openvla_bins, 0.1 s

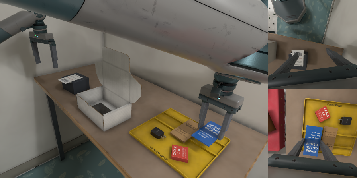R 287 155 668, -4 89 46, -65 -37 67, 69. L -481 -142 983, -4 89 45, -89 -24 40, 128. Base. Camera 502, 4 -89 -46

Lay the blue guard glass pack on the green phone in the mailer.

118 127 126 127 136 132 117 128 128 128 128 128 128 255 128 128 128
